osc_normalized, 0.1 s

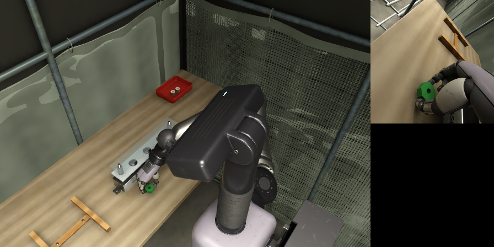R 402 -78 16, 0 0 -100, 25 97 0, 18, tips 13 18 105, 13 61 106, 5 37 62, -8 34 56. Base. Camera -101 347 977, 44 -55 -71, -79 -62 -1

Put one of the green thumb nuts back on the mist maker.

[0.000, 0.000, 0.000, 0.000, 0.000, 0.000, 0.99, 0.000, 0.000, 0.000, 0.000, 0.000, 0.000, 0.000, 0.000, 0.000, 0.000, 0.000, 0.000, 0.000, 0.000, 0.000]
